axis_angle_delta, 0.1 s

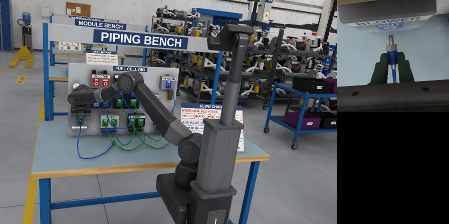R 660 461 118, 34 0 -94, 0 -100 0, 15. Base. Camera -1044 588 753, 89 -35 -30, -34 -94 11

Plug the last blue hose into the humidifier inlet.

gripper: 0.0
base: 0.0 0.0 0.0
